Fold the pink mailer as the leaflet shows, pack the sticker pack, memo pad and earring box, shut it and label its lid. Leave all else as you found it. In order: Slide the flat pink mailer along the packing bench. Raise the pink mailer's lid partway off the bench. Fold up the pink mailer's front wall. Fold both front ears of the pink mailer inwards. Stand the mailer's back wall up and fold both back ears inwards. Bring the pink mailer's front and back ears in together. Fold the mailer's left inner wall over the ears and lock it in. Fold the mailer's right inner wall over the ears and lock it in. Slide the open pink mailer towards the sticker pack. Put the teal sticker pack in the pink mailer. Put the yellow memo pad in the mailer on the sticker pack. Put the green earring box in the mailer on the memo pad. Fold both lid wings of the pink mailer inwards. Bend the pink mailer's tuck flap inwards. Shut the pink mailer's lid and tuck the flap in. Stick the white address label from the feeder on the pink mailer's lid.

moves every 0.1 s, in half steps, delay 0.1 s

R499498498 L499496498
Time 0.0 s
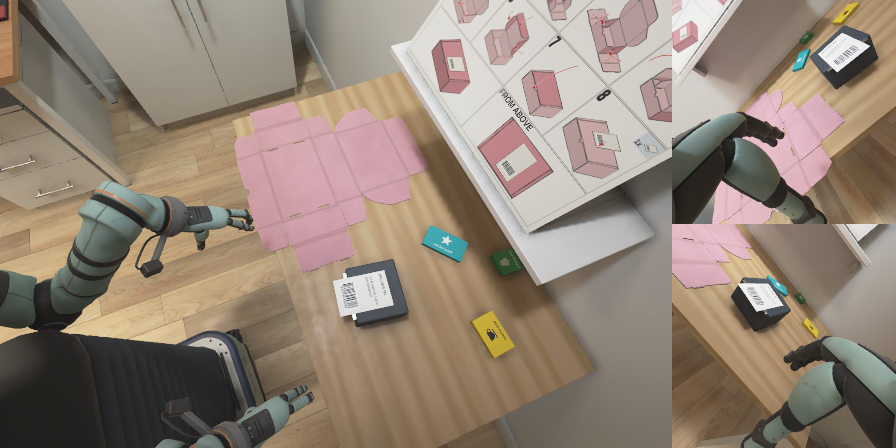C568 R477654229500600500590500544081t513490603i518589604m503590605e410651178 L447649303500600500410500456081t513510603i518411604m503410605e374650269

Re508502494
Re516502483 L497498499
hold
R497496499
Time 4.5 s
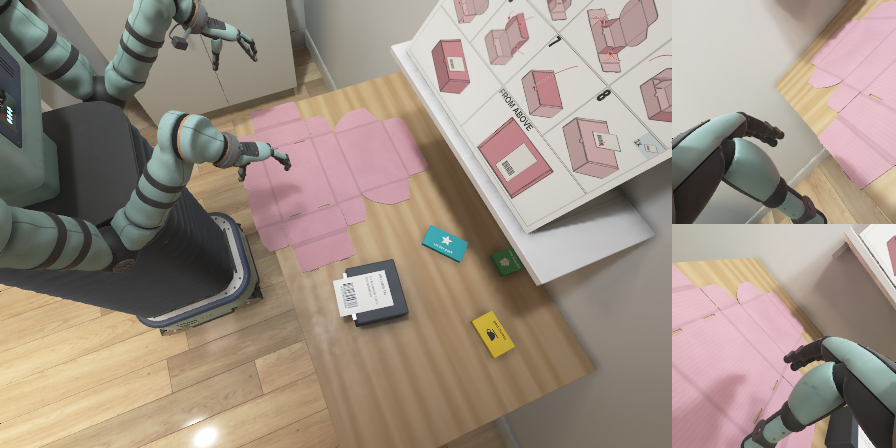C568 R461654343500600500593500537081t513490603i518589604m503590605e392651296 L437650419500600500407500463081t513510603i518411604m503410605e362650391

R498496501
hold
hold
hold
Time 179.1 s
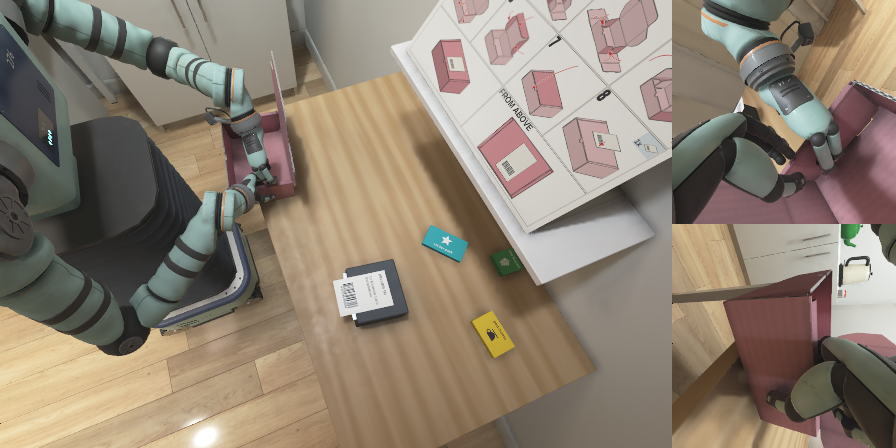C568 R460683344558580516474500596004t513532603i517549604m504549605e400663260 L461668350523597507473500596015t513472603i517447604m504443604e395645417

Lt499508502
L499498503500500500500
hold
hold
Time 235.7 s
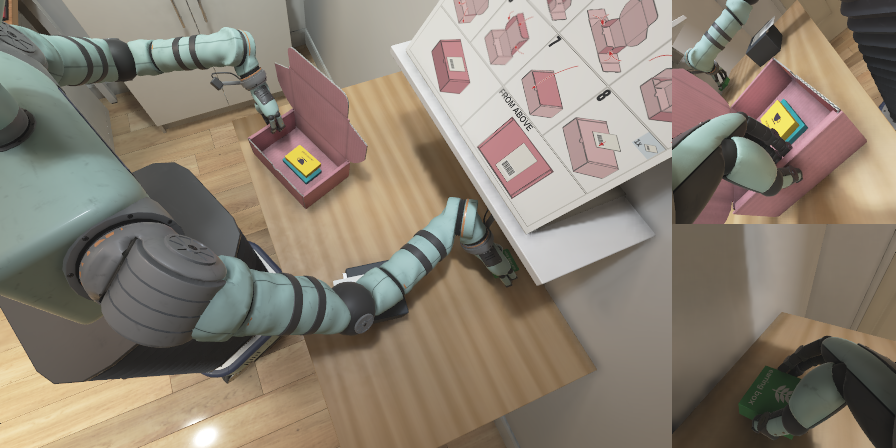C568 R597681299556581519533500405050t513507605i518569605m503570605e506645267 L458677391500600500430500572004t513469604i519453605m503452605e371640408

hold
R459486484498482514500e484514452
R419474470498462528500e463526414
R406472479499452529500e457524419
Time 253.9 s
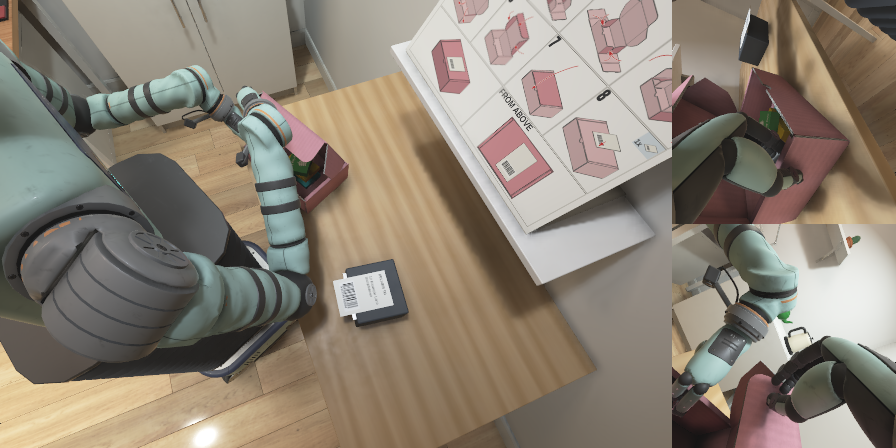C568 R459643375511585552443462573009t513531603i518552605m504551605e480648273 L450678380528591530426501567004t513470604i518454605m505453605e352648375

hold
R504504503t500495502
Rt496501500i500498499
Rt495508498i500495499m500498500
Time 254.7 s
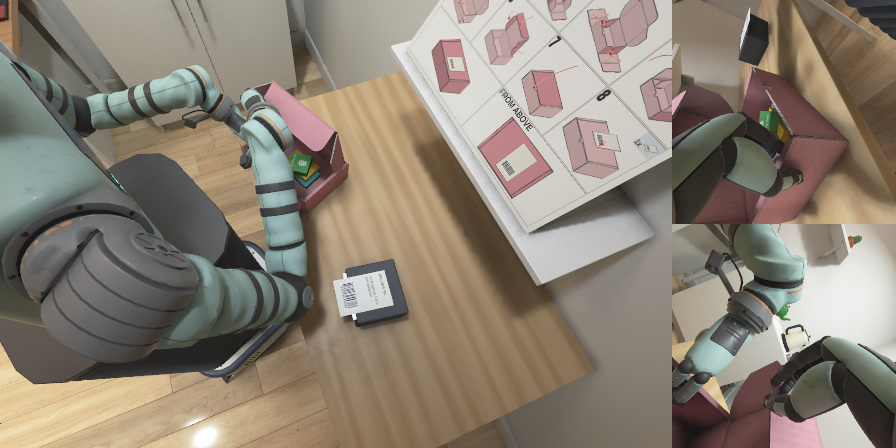C568 R460643377511584552443462573010t514528604i518550605m504551605e480648275 L450678380528591530426500567005t513471604i517454605m504453605e352648375

R526424523483492515500t499496500i500503500m500503500 L499496498t500501500i501498500m500498500
R541436511485500511500t499490500i500508500m500508500 L494474492t500502500i500498500m501498500
R559450494486506509500t499482500i500513500m500513500e550456516 L488450488m501498500
R578462478482508509500t499476499i500517500m500517500e554458496 L484430494495496503500t500507500i500492500m500492500
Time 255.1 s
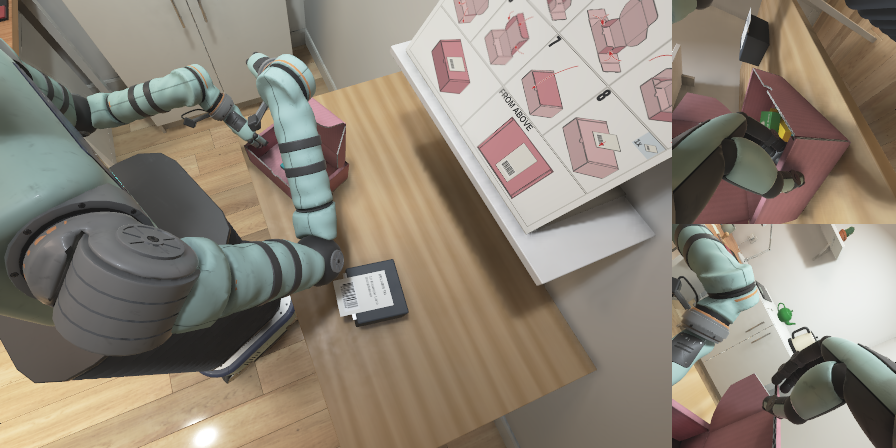C568 R466628380499592540445466576018t513524604i518554606m504554606e494636287 L450676380528591530426500567009t512473605i519451606m505451605e351648375

R593470471478510510500t499477498i500514500m500514500e559452485 L485418505488490503500t500511499i499486499m499487500
R599476470478512510500t499483498e557450479 L484408519485486505500t500515500i499482500m499486501
R598482469478512510500t499490498e550452476 L485400525479482508500t500515500i499483500m499485500
R586502466477512509500t500501500e539466470 L489402532477482509500m499489500
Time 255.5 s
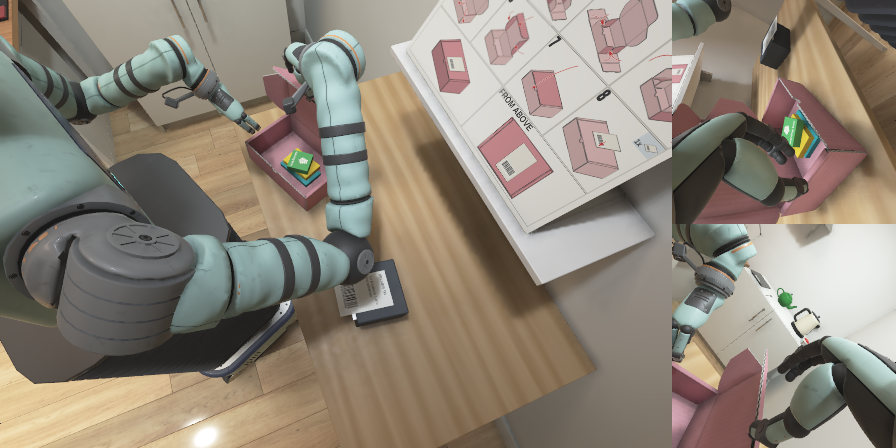C568 R486622374494596526453474584060t513499603i518571606m503571606e506626285 L446659381524594525422503562031t512483604i518439605m505439605e352644383

R570524460477514509500t501508502e526480466 L495406540479482508500
R550544456477514509500t501510502e510500462 L508418549479480508500
R536558454481512507500 L524432559479480508500
R523548465487508504500t500504500 L539448572478482506500m500499500
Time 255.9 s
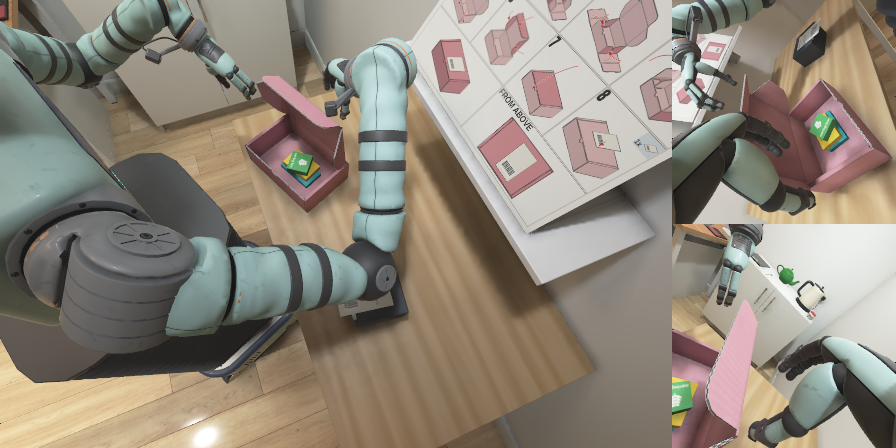C568 R502627365488599510463486592057t513502604i518572606m503572606e512622277 L445639390515598512413507549052t512493605i518428606m504429605e357633400

R513530476490506503500 L551460573478482506500e554460538
R504516489 L557480546479480508500e561476520
L558500510480480510500e560492505
L552516475484484508500e551510491
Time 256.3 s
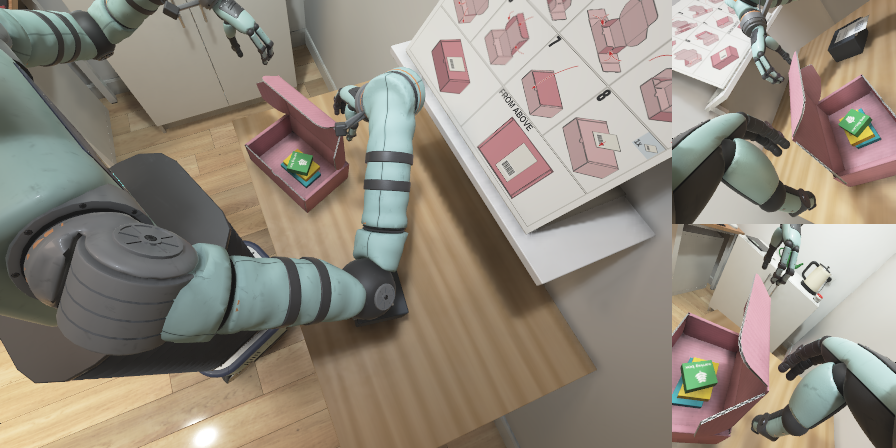C568 R505635360486599503468492594054t513506604i518572606m503572606e512624272 L456631403508600496406509534053t512493605i518428606m504428605e368624409

L544524452487486504500e541520480
L527516463492490502500
hold
hold
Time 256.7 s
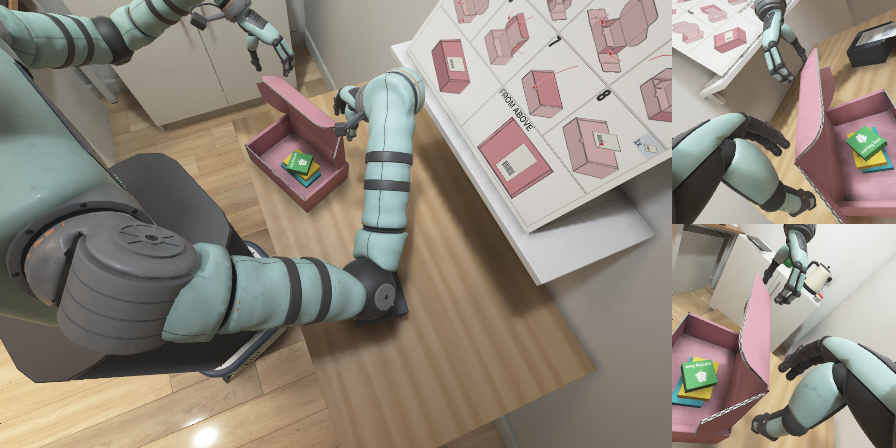C568 R505635360486599503468492594053t513506604i518572606m503572606e512623272 L465635396504599486403507523053t512493605i518428606m504428605e377626406

hold
hold
hold
R502526499498502501500 L506526504501504502500
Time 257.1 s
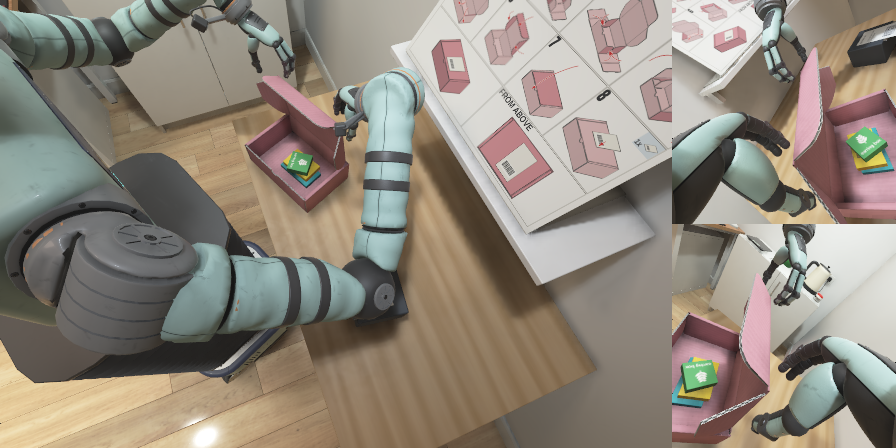C568 R505635360486599503468493594053t513506604i518572606m503572606e511624272 L465635396505599486403508523053t512493605i518428606m504428605e377626406

R503552501497506499500 L512552507501506502500
R498548501498512501500 L511550504500500500500
R493534499499518503500 L505536497500490500500
R483518497501524502500 L500518487497480499500
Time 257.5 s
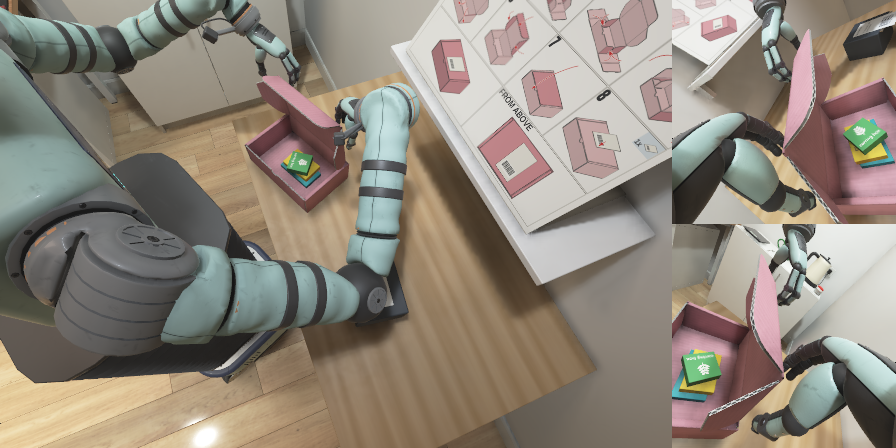C568 R506644360486599502473494596053t513506604i518572606m503572606e508628270 L467644398503599486403507525053t512493605i518428606m504428605e377630403

R478504495503528501500e475528485 L496504478496472497500e491526476
R474498497504526500500 L498500472500474496500t501500500
R473500500506520499500 L502500472501480493500
R471508496514514498500 L495506471502486486500
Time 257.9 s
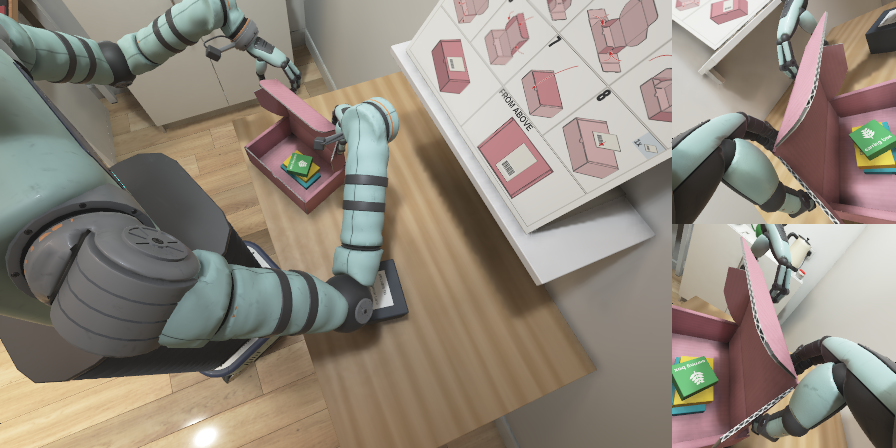C568 R501646360486599507492492599054t512506604i518572606m503572606e503633267 L468647394508599485401509507054t512494605i518428606m504428605e375635398

R469516486524510495500 L485514469505492478500t502498500
R466522474534504493500 L473524466509496467500t502497500
R466528465541498489500t502502501 L466530465511500459500
R470532466540494487500t502503501 L466532470513504458500t503497500
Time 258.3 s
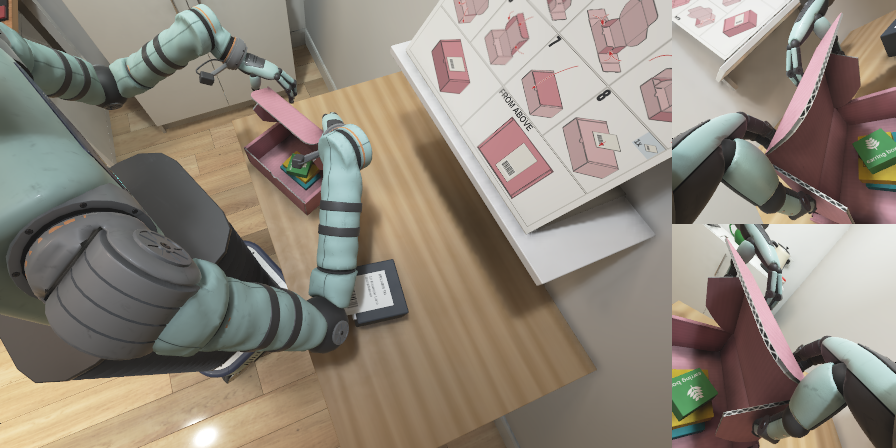C568 R495650358490596525499475597055t511505604i518572606m503572606e492642258 L465650387525596490403525501055t511495604i518428606m504428605e366644387

R479532470534492488500 L471532476511508464500t503497500
R484532476529490491500t501503500i500498500m500499500 L477532484510512471500
R489532481524488491500t500506500i500494500m500497500 L481530489510514475500
R491530482523486491500t500507499i500493500m500497499 L483528493508514479500
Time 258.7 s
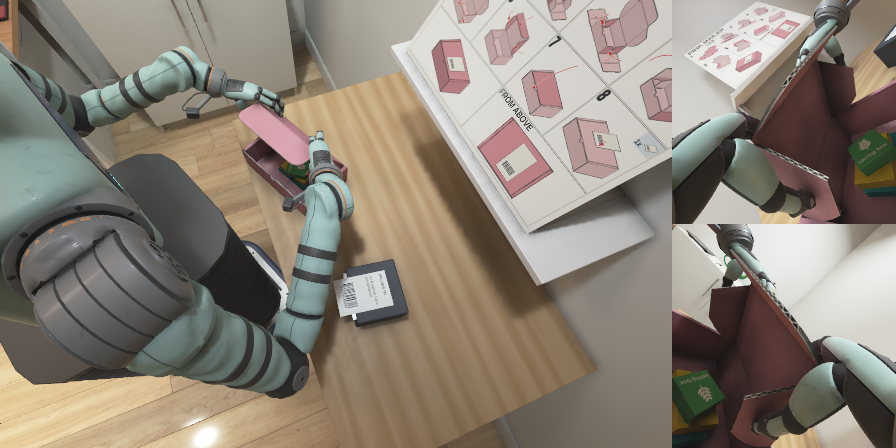C568 R490656352496587550491450586055t512506605i518574605m503572606e478647243 L460657382550586496414550509053t513493604i518427606m504428605e349648374

R494524483519486493500i500492500e501490469 L483520497506512484500t500501500
R497514488t500504500i500494500e501494484 L486490513501506502500t499501500
R497506495504496498500t499500500i500495500 L493456528495498522500t499504500i500499500m500498500
Rt500499500i501496500 L490436520491490531500t499506500i500495500m500494500
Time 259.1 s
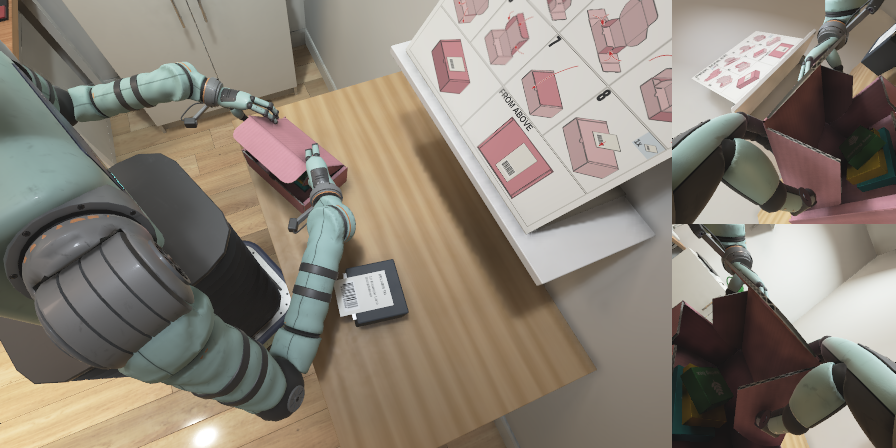C568 R489661349495580560481440578048t512511604i517574605m504569605e477646236 L457660383557582495420557518052t514493604i518428606m504428605e343644378

Rt500498500i501497500m500501500 L482428504491480531500t499506500m500495500e525492528
L482434480491472531500e534504510
Rt500499500i500497500 L486448458489466528500e550514498
Rt500499500 L502474435490464525500e570528475
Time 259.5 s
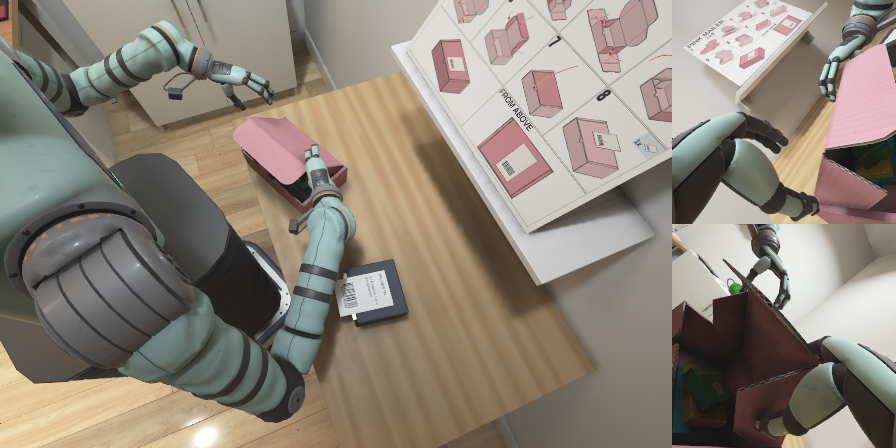C568 R489661349495579561481439577051t512508604i518574605m504570605e477645236 L453646384537593495407537502063t513498604i518423606m504423605e349643384

Ri500497500 L519498420490464525500e591538450
Rt501499500 L532512418492462524500e600536427
L539520424493464523500e597524429
L540522441493470519500e579508457
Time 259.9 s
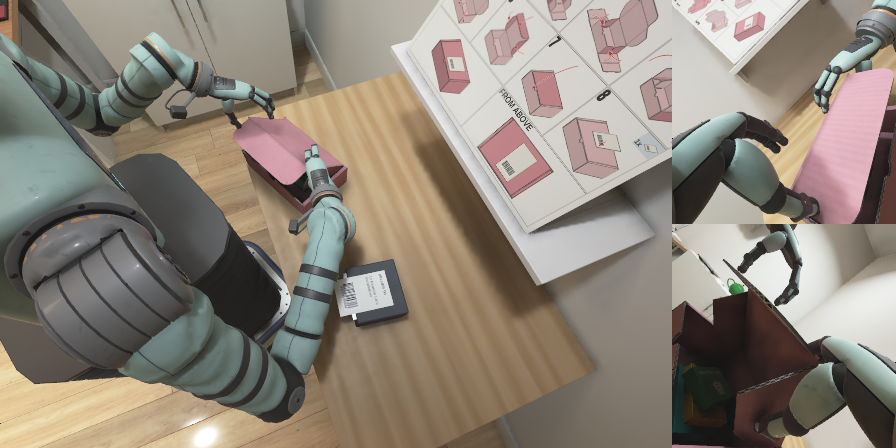C568 R489662349495579561480440577053t511507604i518574605m504570605e477645236 L456645368521598496405519473064t513499604i518423606m504423605e367650374

Ri500497500m500501500 L535520463495476513500e560498482
L521512483499486507500e532496493
hold
hold
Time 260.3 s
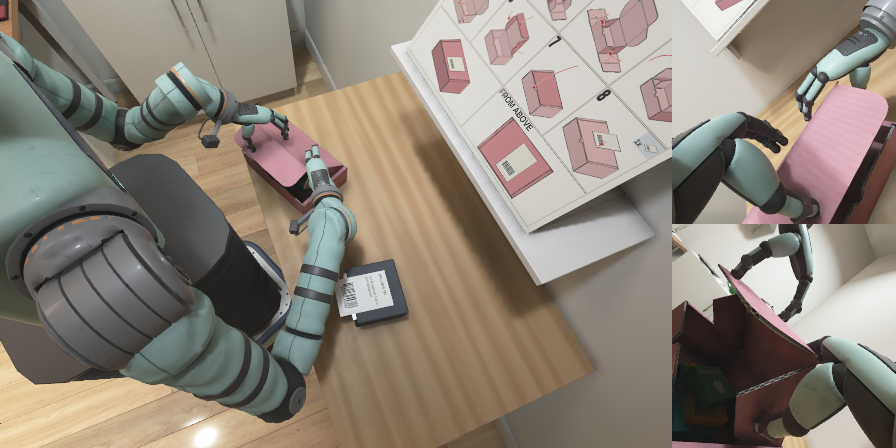C568 R489662349495579561480440577054t511506604i518574605m503571605e477645236 L464649359511599496411508456064t512499604i518423606m504423605e380651367

hold
hold
L498498501
hold
L498498501
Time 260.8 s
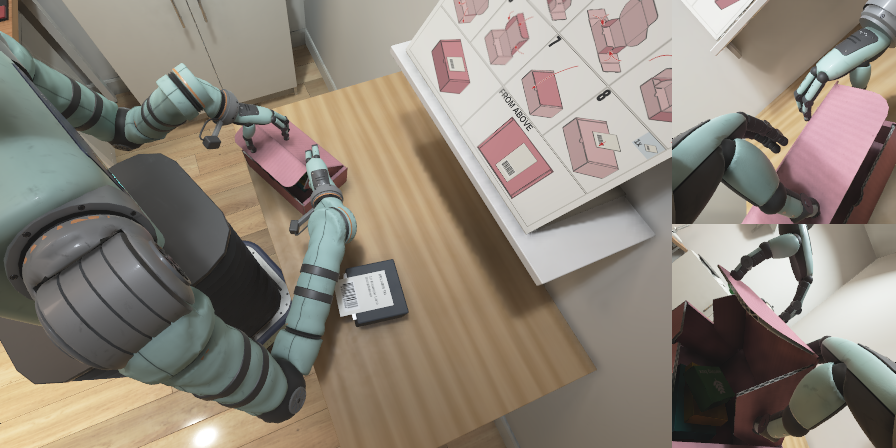C568 R489662349495579561480440577054t512506604i517574605m503571605e477645236 L464650359511599496411508456064t513499604i518423606m504423605e380651368

hold
L498498501
Lt500499501
hold
L497498499
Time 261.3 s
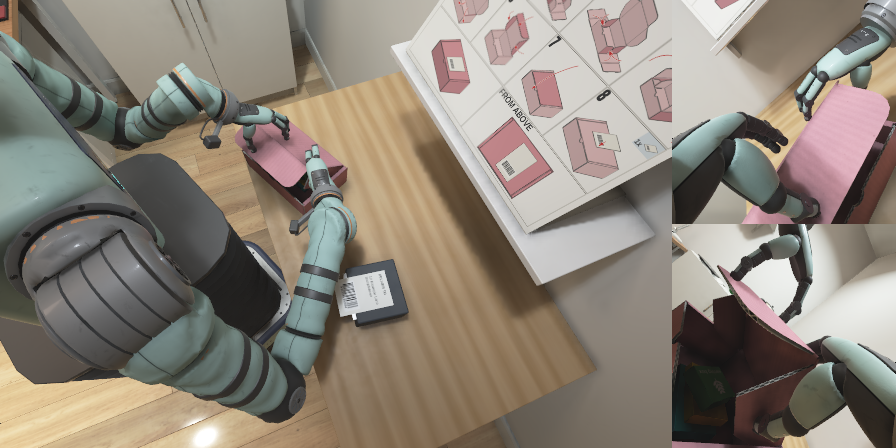C568 R489662349495579561480440577054t512506604i517574605m503571605e477645236 L464650359511599496411508456064t513500605i518423606m504423605e380651368

L497508493e494498510
L496516487501498497500t500499500e488498517
L496520487e487496519
R499492498498500501500 L496520487501498497500t500499499e489496519
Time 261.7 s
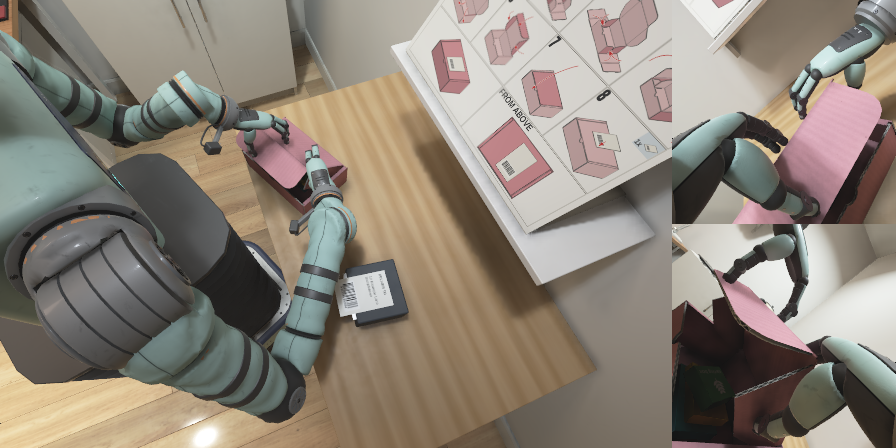C568 R489662349495579561480440577054t512506604i518573605m503571605e477645236 L464652357512599496411509455064t513499605i518423606m504423605e379651369

R513474494486500502500t501501500 L497512490t500499500i500502500m500501500
R528456493473500504500t501498500i500503500m500504500 Lt500495501i500505501m500503500
R533448513469496499500t501492500i500509500m500510501 Lt500496501
R532454538468488493500 Li500504500
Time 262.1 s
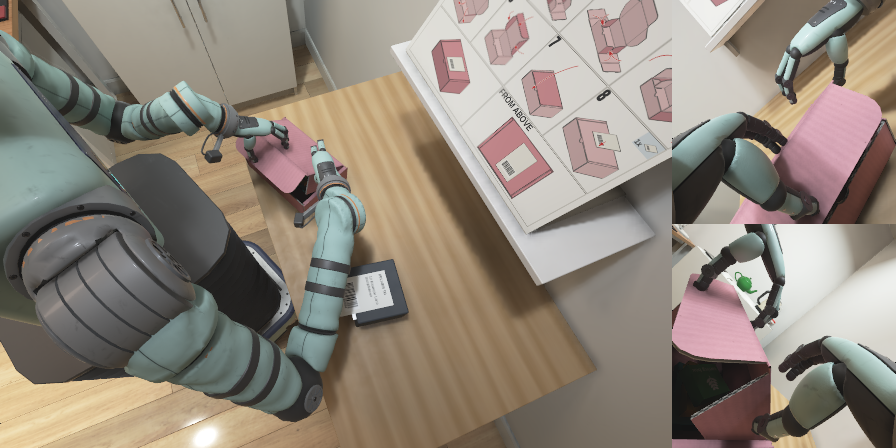C568 R493656348493587549481451585055t512505604i518573605m503573605e484642237 L463655356513599497412510454061t513497605i517423606m504424605e377650372

R523472567470480488500e586460601 Lt500497500i501504500m500502500
R512492585473474484500e567464621 Lt500497500
R497520590474470483500e544470628 Lt500498500
R485546589475468485500 Lt500499500i500502500
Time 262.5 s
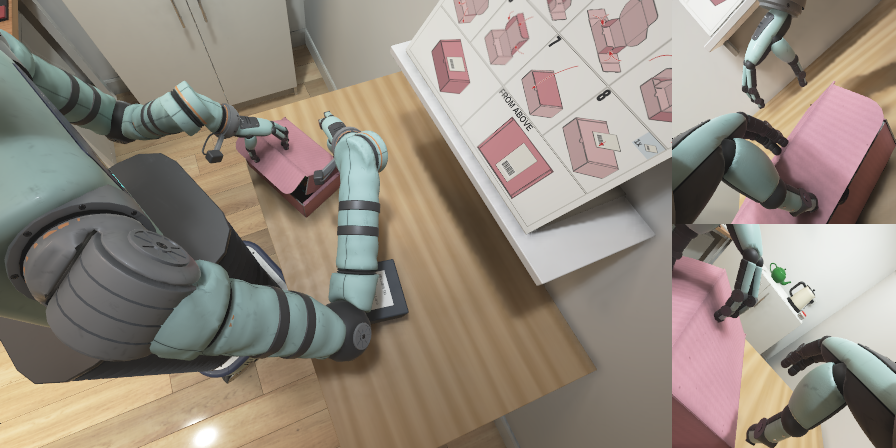C568 R498653363496596527462473589070t513498604i518581605m503580606e503634258 L464655356513599497411510455057t513495605i517425606m504426605e377650372

R479558581476466487500 L497498499t500501500i500501500
R478564566478468486500 Lt500502499m500499500
R477568540481472489500
R475566512485476492500 Lt499502500i501500500
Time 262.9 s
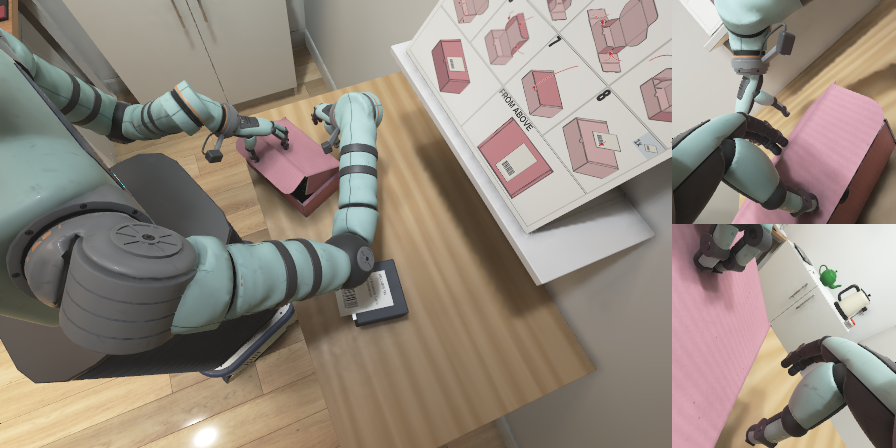C568 R494667379501600509440494579070t513498604i518581605m503581606e504628284 L464655356513599497411510455058t513496605i517425605m504426605e377650371

R475544494493486495500
R480520485 Lt500502500
R488506488
hold
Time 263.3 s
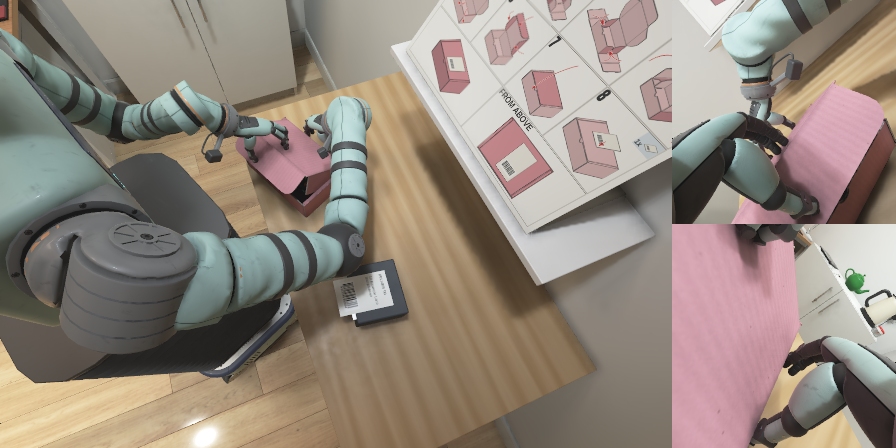C568 R490676378504600504433500574070t513498604i518581605m503581606e501630289 L463655356513599497411510455061t513498605i518424605m504425605e377650371

hold
hold
hold
L500508500508500485500
L502520504517502472500
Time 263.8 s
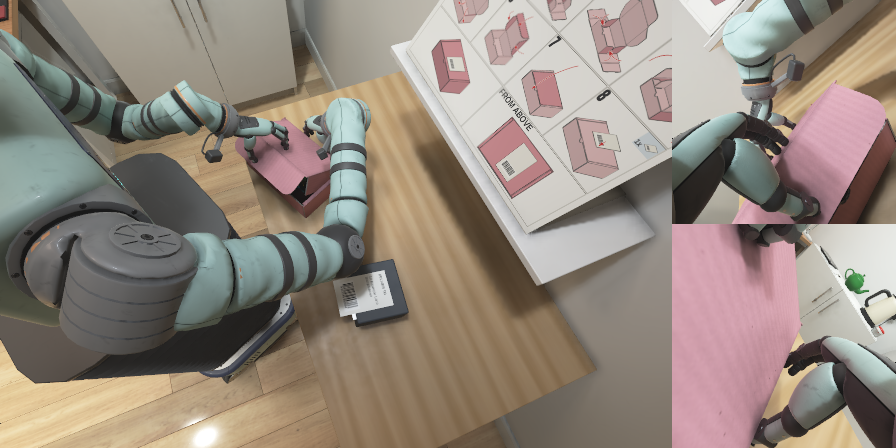C568 R490676378504600504433500574070t513498604i518581605m503581606e501630289 L464655356514599497412512455062t513499605i518424605m504425605e377650372

L504522509517502474500
L509522514509502482500i499499500m500497500
L514524515i499500500m499500500
L517524516503500496500t499499500i500498500m500498500
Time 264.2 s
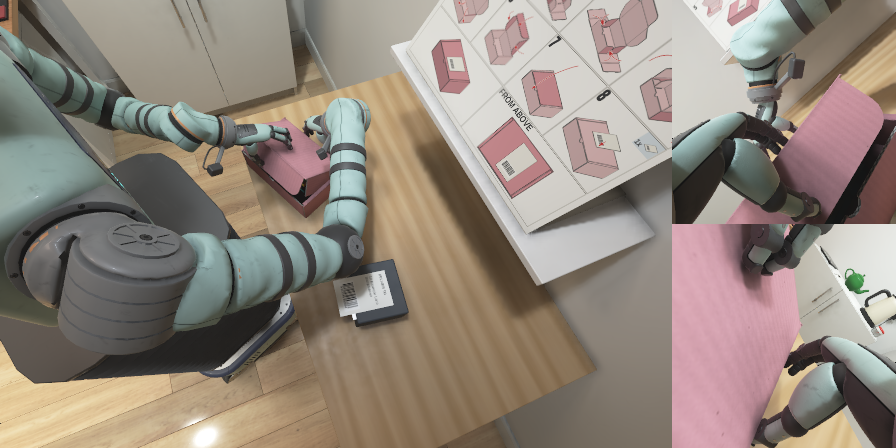C568 R490676378504600504433500574070t512498604i518581605m503581606e501630289 L466660358530595506414530458063t514500605i518424605m504424605e370648379

L509524509505500491500e493490519
R499498498 L498524501510502484500
L491522495513502481500t498496500m500499500
L489520492512504483500
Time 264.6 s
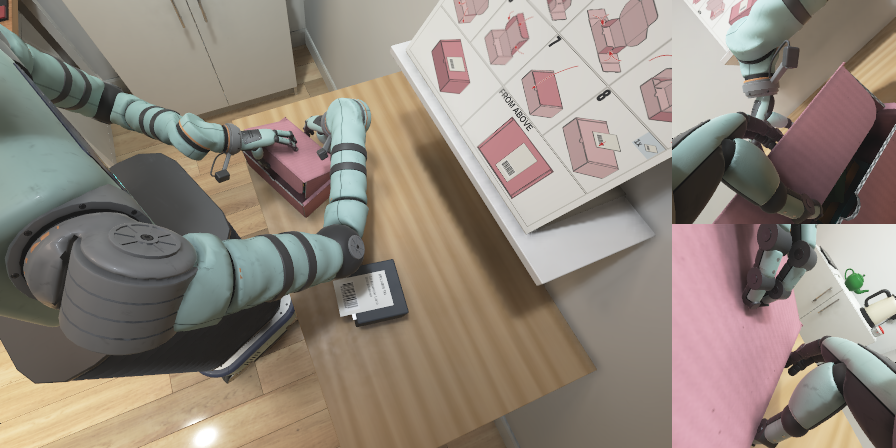C568 R490676378504600504433500574070t512498604i517581605m503581606e501630289 L467665360537592511417539460067t514501604i518422605m504423605e368646382

L492508493502506508500t498496500
L494494496490508538500i500503500
Ri501500501 L496488495485510552500t498496500e555496503
L497490493485510552500i499505500m500503500e563496497
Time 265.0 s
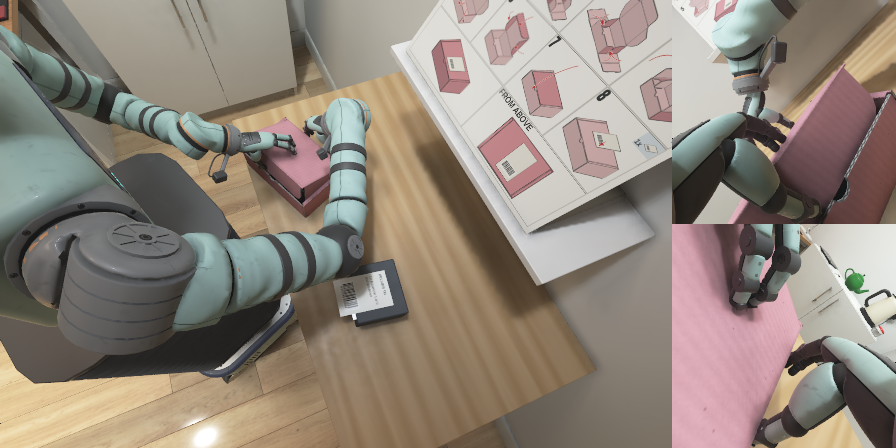C568 R490676378504600504433500574070t512498604i517581605m503581606e501630289 L466667359525597508411526463069t513500604i518419605m503420605e368646382

L496498491485510547500i500506501e557498490
Ri500499500 L496506491488510539500m501504500
L497512493493506523500t499497501i500505501m501504500
L495518494
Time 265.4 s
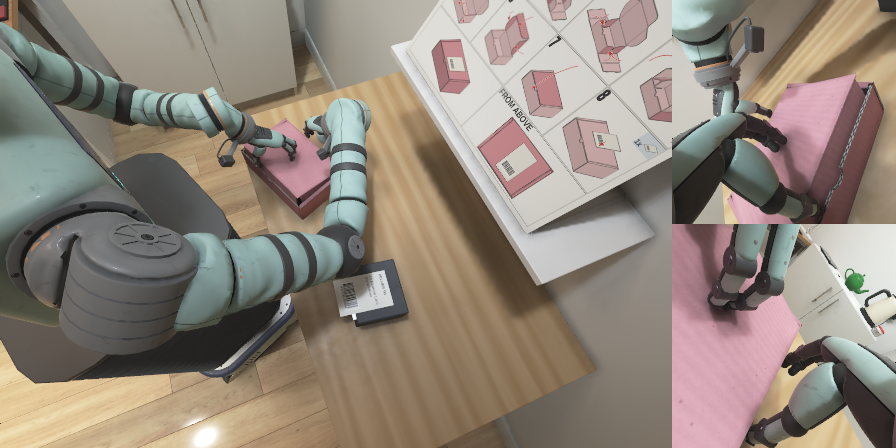C568 R490676378504600504433500574070t513498604i518580606m503581606e501630288 L464667358494600498405494469065t512499604i517421605m503421605e380646381

L493522495499500503500t500499500m500503500
L493520495t501502500
L496512495m500501501
hold
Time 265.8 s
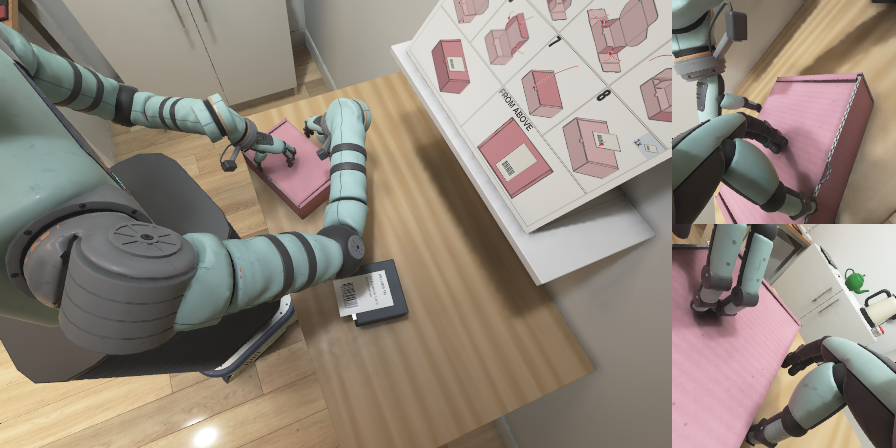C568 R490676378504600504433500574070t513498604i518580606m503581606e501630288 L463671357492600498405492469061t512497605i517424605m504424605e380646380

Lm500500501
hold
R502490499t500504500i500499499m500498499 L497500499i501500500m500499501
R511458499t500509500i500493500m500492500 L496486502498502501500
R521428492t500513500i500489500m500488500 L499470507498506501500t500498500i500502500m500503501
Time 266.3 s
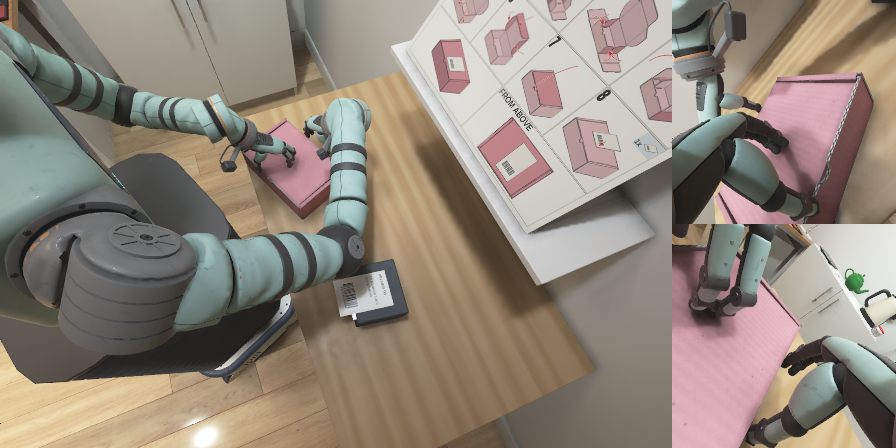C568 R490676378504600504433500574069t513498604i518580606m503580605e501630288 L463671357492600498405492469061t512498605i518425606m503424605e380646380

R528426471t500512500i500488500m500488500 L500466522499520498500t500496500i500504500m500505500
R531438450t500512500i500489500m500488500 L498472538500534496500
R534446437t500511500i500489500m500489500 L498480552500546496500t500496500i500504500m500505499
R535450430498500501500t500502500i500498500m500499500e529482440 L499486563500554496500t500496500i500504500m500505500
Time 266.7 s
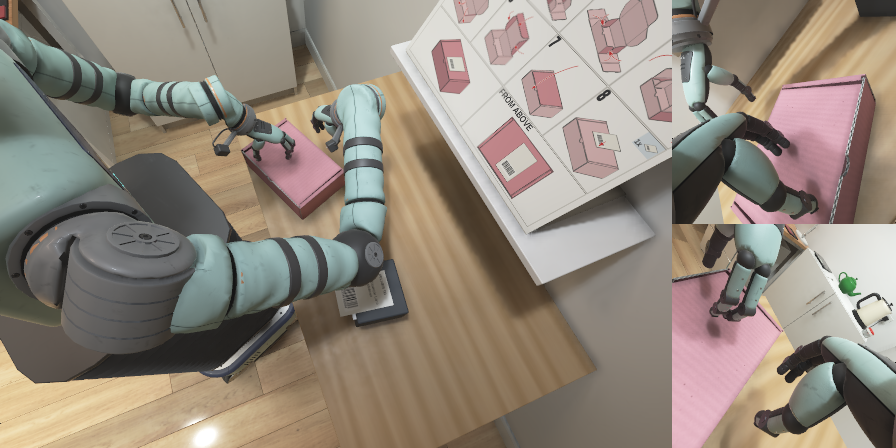C568 R496661372504600504433500574042t513512604i518567605m503567605e509624283 L463665362493600498402493484055t513496605i518428606m503427606e379642388

R536452427i500498500m500499500 L500488569497558495500t500496500i500504500m500505500
R534454433t500503500i500497500m500497500 L500486569497560495500t500496500i500504500m500505500
R519472457t500503499i500496499m500497499 L500486569499560494500t500496500i500505500m500506500e490454545
Rt500501500i500497500m500498500 L500488564499554494500t500496500i500505500m500506500
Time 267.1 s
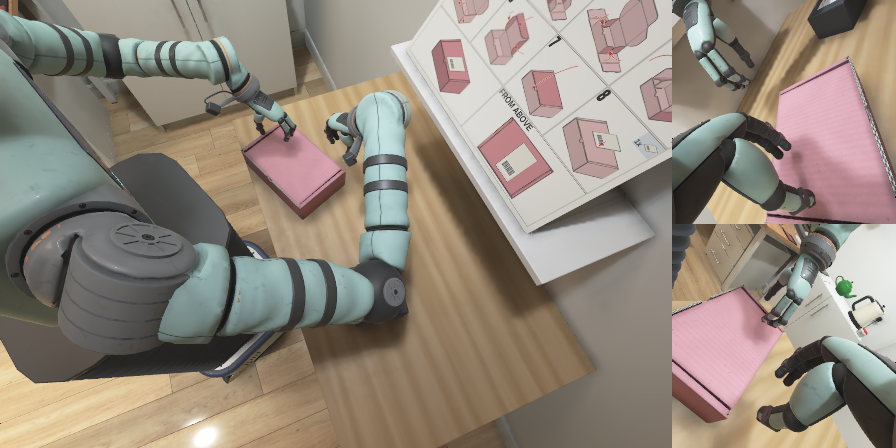C568 R504651357504600504433500574034t513516605i518562606m503562605e515619268 L464663377496600500404497528046t513492605i518433606m503433606e374630403

R499498498t500501500i500498500m500499500 L499492540499532494500t500496500i500506500m500506500
Rt500505500i500496500m500498500 L498496514501512497500t500496500i500506500m500506500
Rt500501500i500499500m500499500 L497498499t500495500i500506500m500506500
R498496496t500504499i500498499m500498499 L497498495500500500500t500495500i500507500m500506500
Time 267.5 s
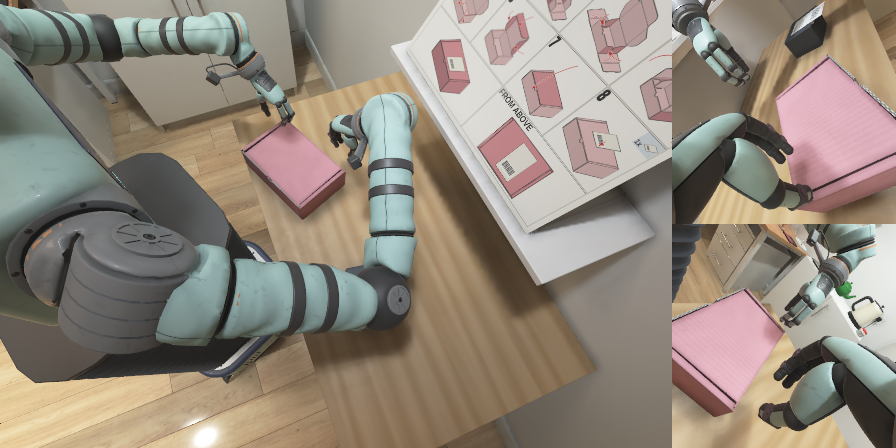C568 R505650356503600503433500574027t513519604i518558605m504559605e516618267 L464661386500600500414500552035t513487605i518439606m504440606e373625408

Rt500499500i500502500m500499500 L498498496t500495500i500507500m500506500
Rm500500501 Lt500495500i500507500m500506500
Rm500501501 Lt500495500i500507500m500506500
Lt500494500i500507500m500506500
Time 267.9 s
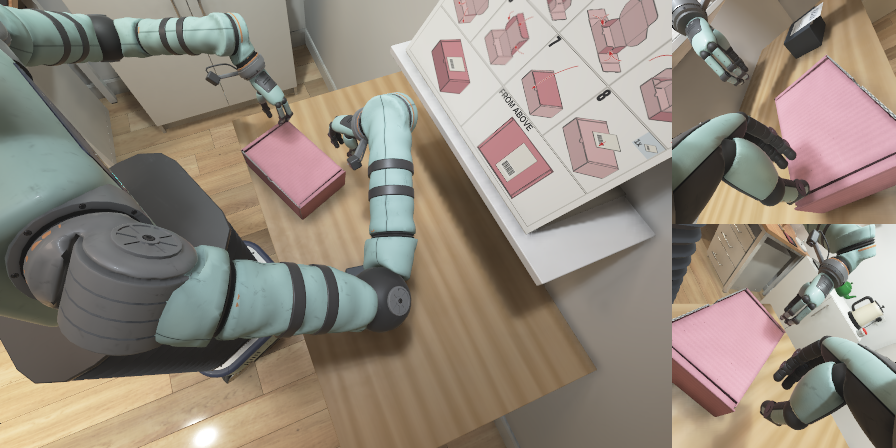C568 R505650355503600503433500574025t513521604i518558605m504558605e516618267 L464661386500600500414500552022t513482605i518447606m504447606e373625407

Lt500494500i500507500m500506500
Lt500494499i500507499m500506499
Lt500494499m500506499
R496500500503500501500 Lt500494500
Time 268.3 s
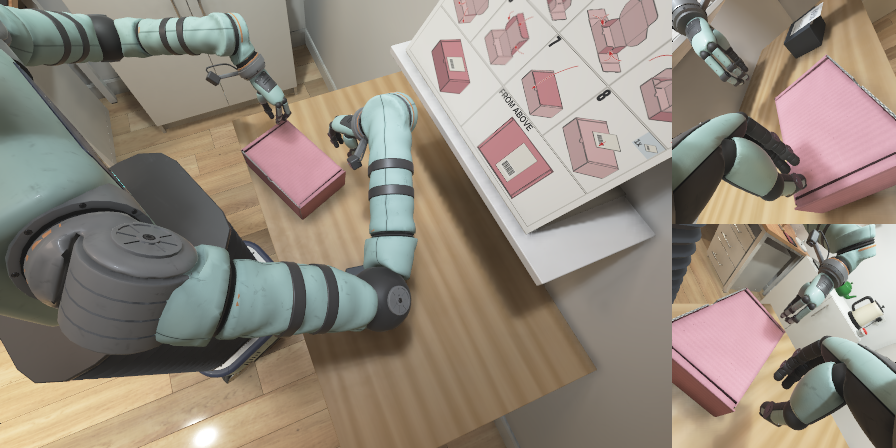C568 R505650355503600503433500574026t513520604i518558605m504559606e516618267 L464661386500600500414500552008t513475605i518455606m504455606e373625407

R491506500505502502500e497508493 Lm500502500
R485512501509502505500e496508487 Lt500496500
R479516501514504506500e493510481 Lt500495500
R473518504520506508500e490514474 Lt500495500
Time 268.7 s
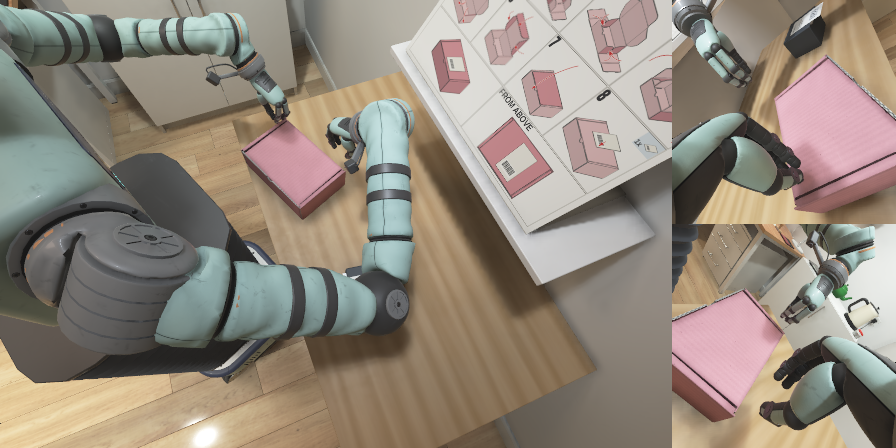C568 R503652356502600507434496575027t513520604i518558605m504559606e515619265 L464661386500600500414500552000t513469605i518458605m504458605e373625407

R468522502524506508500e487518468 Lt500495500
R467524500528508509500e485520460 Lt500497499i499502500m500501500
R464522499533510509500e483520455 Lt501493497i499506498m500502499
R462518496537512507500e479520452 Lt500496498i499504499
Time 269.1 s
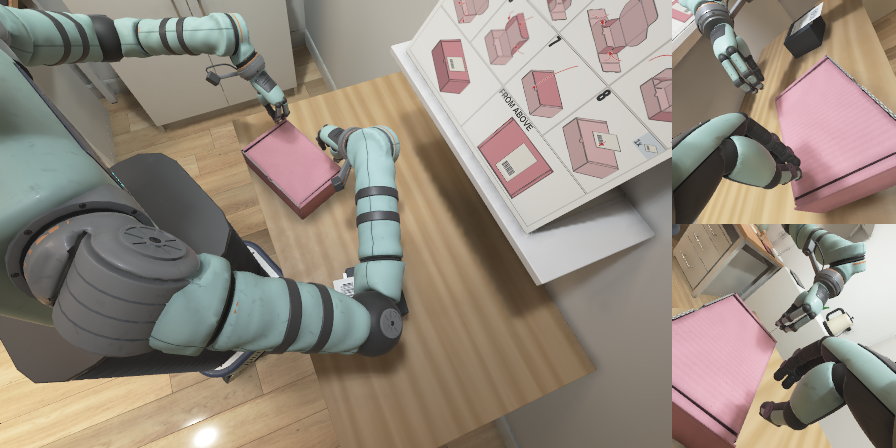C568 R497657357496597525438478576027t513520604i518558605m504559606e513623258 L464661386500600500414500552000t513466605i518457606m504458605e373625407

R462514494539516508500e475518448
R463508487541520507500e473516444
R465500479545524505500e471514439
R468492471545528505500e468510438 Lt501496499
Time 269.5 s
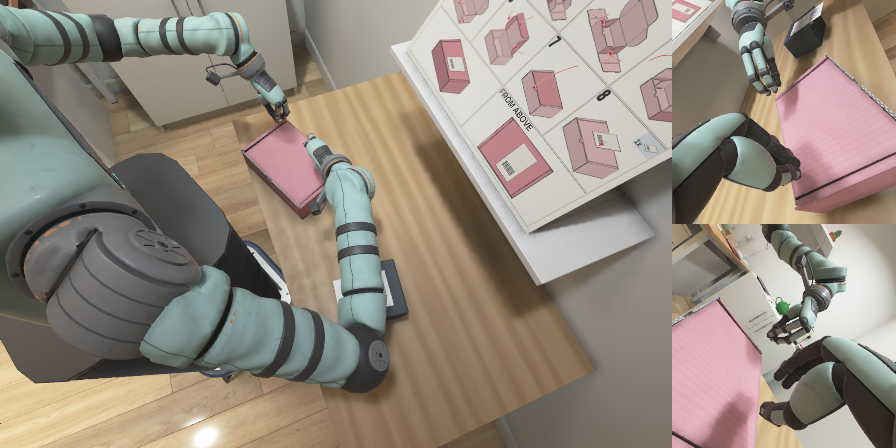C568 R489660357496585552449453572027t513520604i518558605m504559606e507626246 L464661386500600500414500552000t512466604i517458605m503459605e373625408

R473482462545532505500e466506439 Li500503499
R479474452545536505500e466500439
R486470443540542505500e467496440
R492466433537546507500e467492440
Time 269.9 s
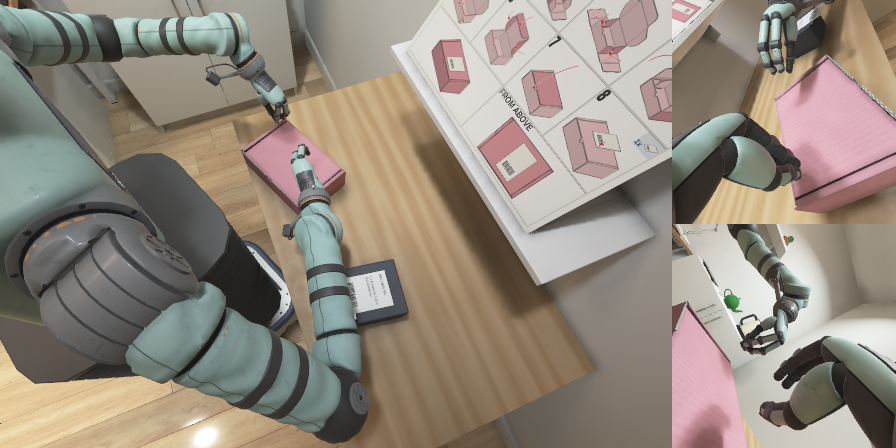C568 R484657349509563577468429562027t513520604i518558605m504559606e500628231 L464661386500600500414500552000t512466604i517458605m503459605e373625407

R499464423532548507500e464490444
R505466413528550509500e465488446
R510470409523552511500e465486450
R512476405519552513500e466484456
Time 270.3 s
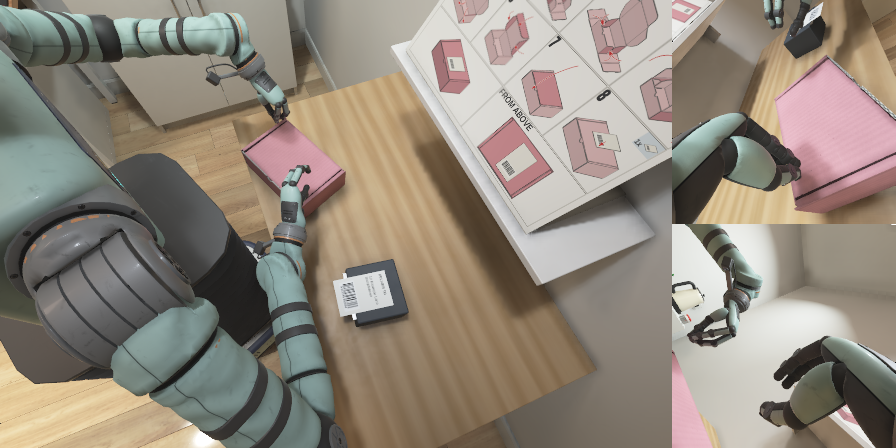C568 R485649332536545582493414550027t513520604i518558605m504559606e492625218 L464661386500600500414500552000t512466604i518458605m503459605e373625407

R512480405513552514500e468482460
R510486406508550516500e469484464
R509492412505544515500e474484468
R507496421502540514500e476486474
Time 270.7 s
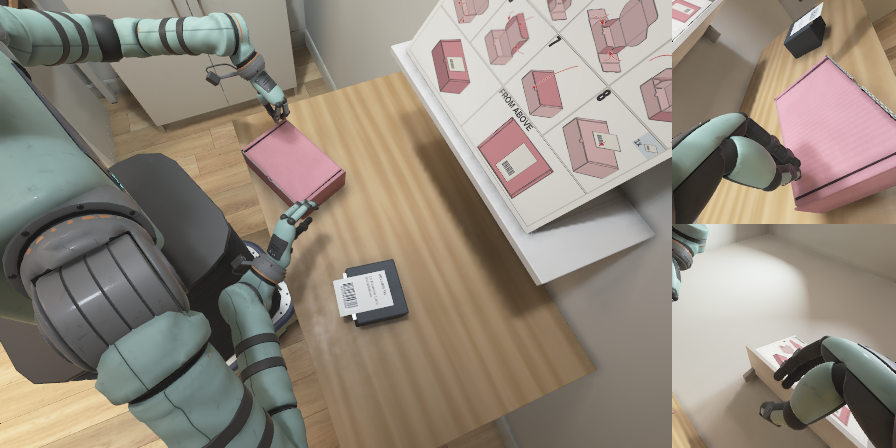C568 R488645310560543567521410539027t513520604i518558605m504559606e485620208 L464661386500600500414500552000t512466604i518458605m503459605e373625407

R504498429501536515500e479488479
R500500440500530513500e482490482
R498502454498522510500e487492486
R501500469499516507500e489494492
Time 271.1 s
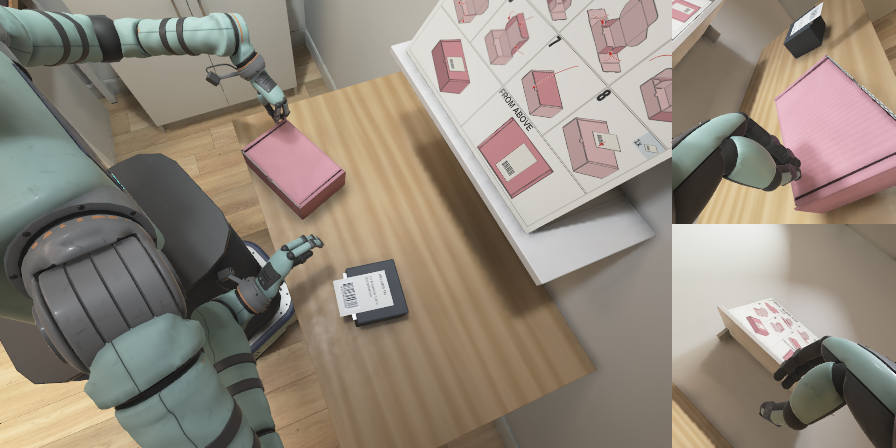C568 R490645294570550550540414530027t513520604i518558605m504559606e481616202 L464661386500600500414500552000t512466604i518458605m503459605e373625407

R498498483500510504500e495498494
R497498493
hold
hold
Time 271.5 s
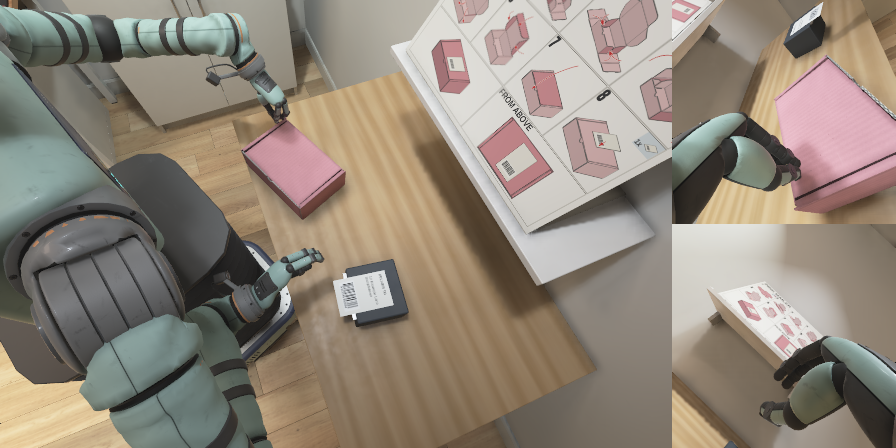C568 R490646289572553544546415528027t513520604i518558605m504559606e480615201 L464661386500600500414500552000t512466604i518458605m503459605e373625407

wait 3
R498498501 Lt501497499
Li500502499
hold
hold
R502530481499512498500
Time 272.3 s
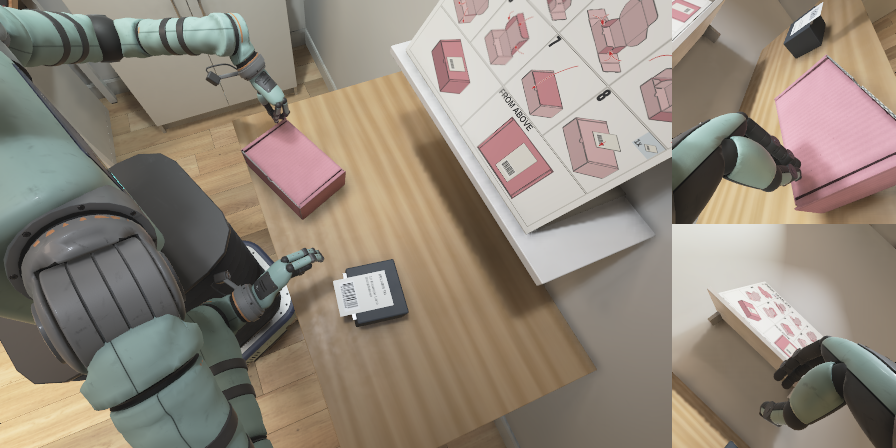C568 R490646289572553544546415528027t513520604i518558605m504559606e480616201 L464661386500600500414500552000t512467605i518459605m503459605e373625407

R505564464499526498500
R507574459500530500500 Lt500496498
R507572459500530500500
R511566464500528500500
